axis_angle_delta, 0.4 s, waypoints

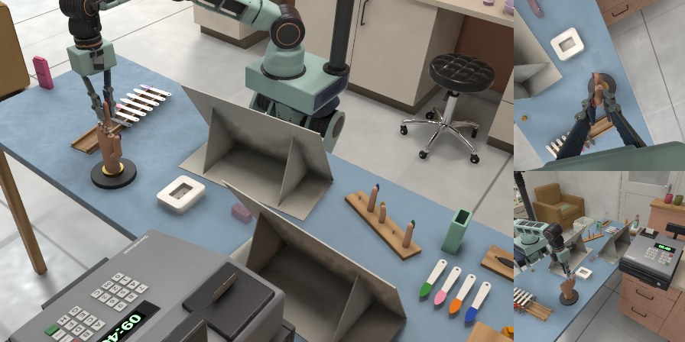R 628 -140 236, 2 9 -100, 99 -16 0, 16. Base. Camera 1279 861 998, -61 -46 -65, -62 78 2

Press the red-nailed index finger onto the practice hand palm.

position: 0.1 0.4 -0.7; rotation: -0.04 0.01 -1.00 1.6; gripper: 0.8
